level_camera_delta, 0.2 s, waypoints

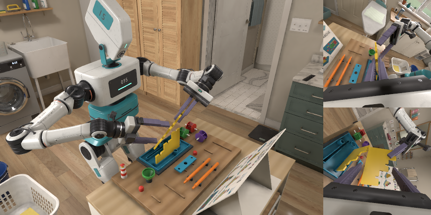R -24 601 810, 87 35 33, 44 -86 -24, 112. L 54 565 859, -64 61 -46, -77 -50 40, 8. Camera 832, -2 51 86, 100 3 0

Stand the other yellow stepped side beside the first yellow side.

R475479485501500500500 L494501510499500500492
